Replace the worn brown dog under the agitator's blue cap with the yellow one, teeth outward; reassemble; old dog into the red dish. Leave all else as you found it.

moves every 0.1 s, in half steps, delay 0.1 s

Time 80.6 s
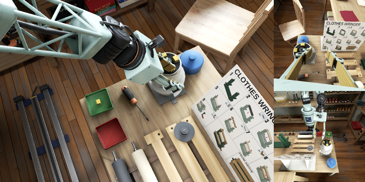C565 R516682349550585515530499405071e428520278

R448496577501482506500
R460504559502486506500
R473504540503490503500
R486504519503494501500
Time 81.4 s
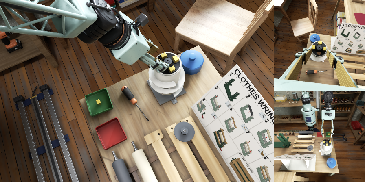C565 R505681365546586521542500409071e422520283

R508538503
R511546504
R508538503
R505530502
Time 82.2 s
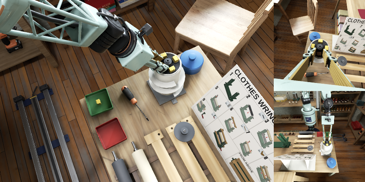C565 R508693367545587521542500409033e427527289

hold
R500500500500498500466
hold
hold
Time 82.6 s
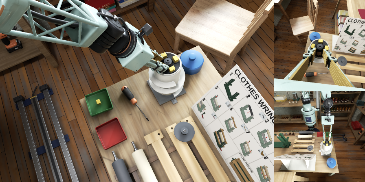C565 R508693367545587522543500410031e427527289

hold
hold
hold
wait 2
R500488500
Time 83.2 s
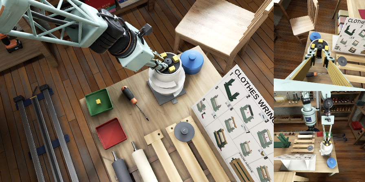C565 R508693367545587522543500410020e427526289

R499474498
R495458493
R487452486500502500500
R461464460498510501500
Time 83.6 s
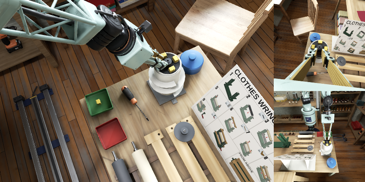C565 R507686366545587522543500410020e424522284

R432488433499516503500
R418512420498520501500
R414530415494524502500
R419548422494528502500
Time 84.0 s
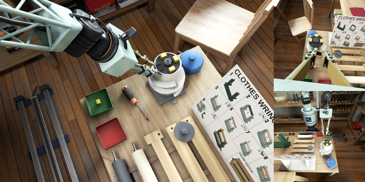C565 R495683354547586519534502406020e416516279

R424560428496528502500
R431570436496526502500
R436576442498526501500
R437582444498526501500
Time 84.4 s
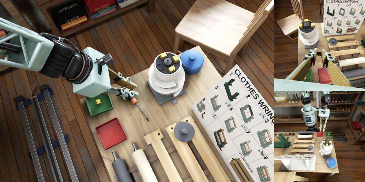C565 R477697337550586508514501401020e410518287

R435584445500522500500
R434588443500520500500
R434590441499516503500
R438590446497512503500
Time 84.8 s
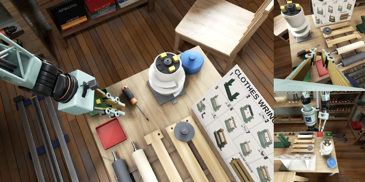C565 R463715325552586501497503400020e409529303

R448586455495510504500
R465576469
R482558484495502504500
R494538492
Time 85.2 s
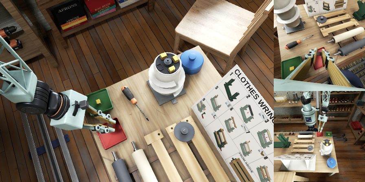C565 R453732317551586496492501400020e409543318

hold
R500502500
hold
hold
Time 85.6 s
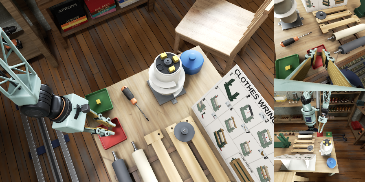C565 R453736316550586496492500400020e410544319

R497520497
R496538495
R499544498
R497536499
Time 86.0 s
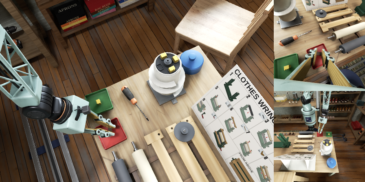C565 R452741316550586496492500400020e412551324

R498528501
R500522500
R500512500
R500504500501500502517
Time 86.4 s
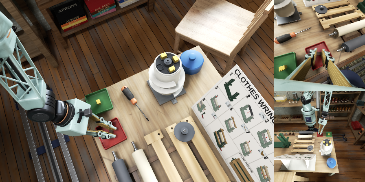C565 R452746316550586496492500400020e413556328

hold
hold
hold
hold
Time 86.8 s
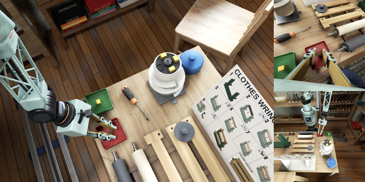C565 R452747316550587496492500400038e414556327

hold
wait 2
R500478500
R499456503500500500514
R492442512502498499500
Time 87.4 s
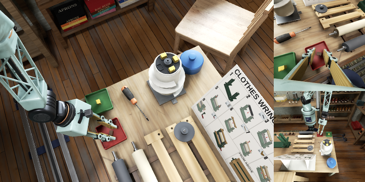C565 R452744316550587496492500400038e412551324

R485444530502494499500
R470464556500482500500
R460490580498470501500
R454506591498462501500
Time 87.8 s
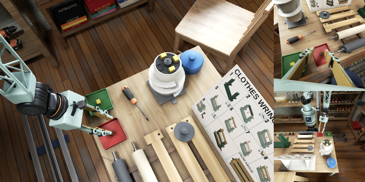C565 R449734322550587500499501400052e406543319

R453506590500460500500
R455504589500464500500
R459504583503468501500
R467502564503476501500
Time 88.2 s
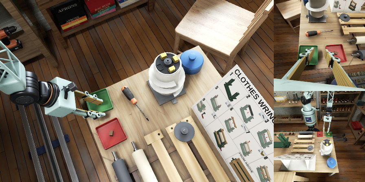C565 R438735344548587512528498404052e394545324

R478500544504484500500
R491500524
hold
hold
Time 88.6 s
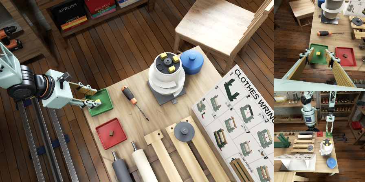C565 R434736352547586518537499407052e391545325

R500500500501498502500
hold
hold
R503518501500500500486
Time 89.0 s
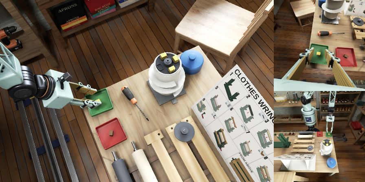C565 R434735352546587519538500407052e392545325

R508536503
R509544505
R508536503
R505528502
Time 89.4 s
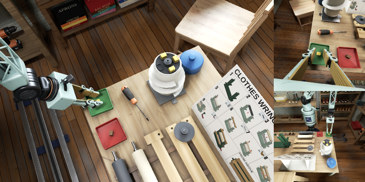C565 R435742352546587518538500407038e394551329

R504524500
R502514499
R500506500
hold
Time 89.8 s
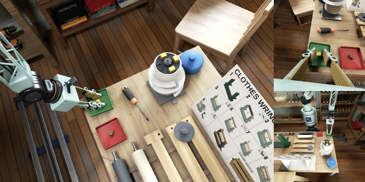C565 R436747353546587519538500407038e396556333

hold
R500500500500498500462
hold
hold
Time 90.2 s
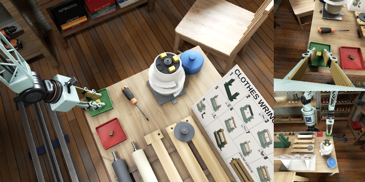C565 R436747353546587519538500408037e396556333

hold
hold
hold
hold
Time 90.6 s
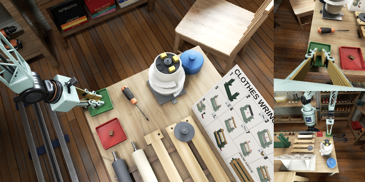C565 R436747353546587519538500408020e396556333

hold
R500478500
R503452501
R509428501500502500500
R522418506
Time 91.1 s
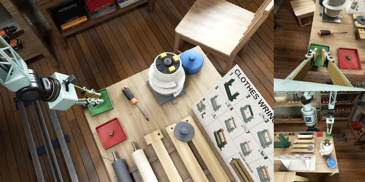C565 R437738353546586519538500408020e395547326

R544410512500502496500
R565404516499502494500
R576404515498500494500
R576402515498500494500
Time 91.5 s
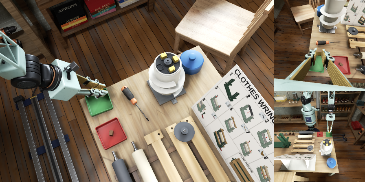C565 R449717356548586518538499407020e399531309

R577402517498498494500
R577404517497496497500
R580408518497496499500
R584414518500496500500
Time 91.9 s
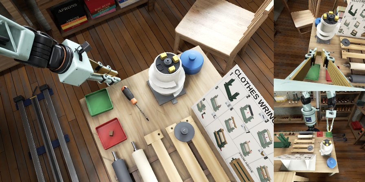C565 R464699359548586518540497408020e402522296

R593426519502496499500
R601440518503496501500
R606460520503496501500
R610474518504498500500
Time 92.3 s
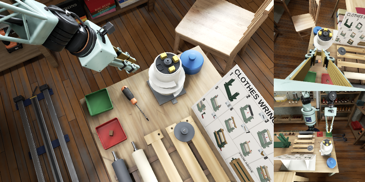C565 R484684363545587519542498409020e410517285

R607490517
R593502514
R563518510
R530526504
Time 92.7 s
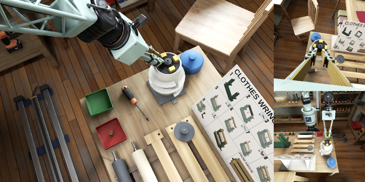C565 R505683366544588521543500410020e422521284

R509518501
R500508500501500497500
hold
hold
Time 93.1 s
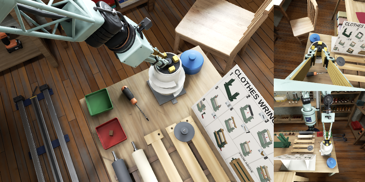C565 R508686367546586521543500410020e425523286

R500514500
R500524500
R500526500
R497520499
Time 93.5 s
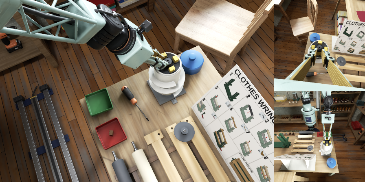C565 R508690367545587521543500409020e426525287

R497516499
R500516500
hold
R500502500
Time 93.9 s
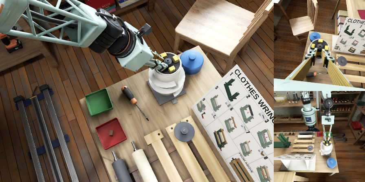C565 R507693367546586521543500409020e427527289

hold
hold
R500502500500500500511
hold
hold
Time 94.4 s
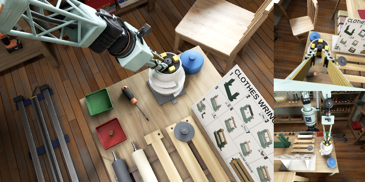C565 R507693367546586521543500410020e427527290

hold
R500500500
hold
R500488500
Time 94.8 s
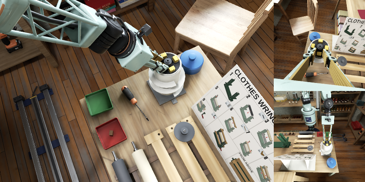C565 R507693366546586521543500410032e427527290

R500466500
R507452486500502500500
R518454462500506500500
R535468435500510500500
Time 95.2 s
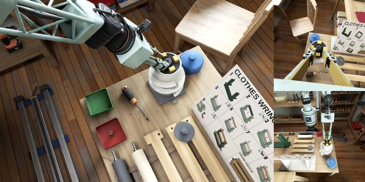C565 R509685363546586520541500409032e425522284

R547484410501516497500
R554502397502522495500
R553514390500524496500
R550528394500526496528
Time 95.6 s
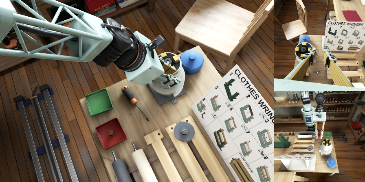C565 R520684341550585515528501404032e429519274

R547548397498526496500
R539572407498522496500
R530592422497520499500
R516606441496516502500
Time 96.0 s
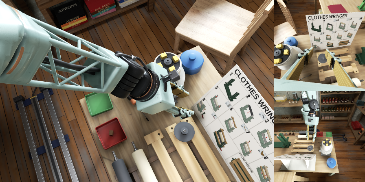C565 R529698321553585508512502401060e441524274

R506618458497514503500
R499618472497510503500
R497608484497506503500
R496586491497502503500
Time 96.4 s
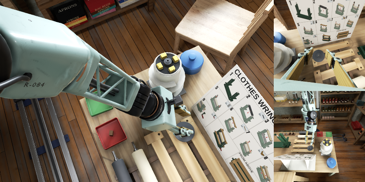C565 R529722315551586503505500400060e454539283

R498562496
R497536499
R498516501
R500502500
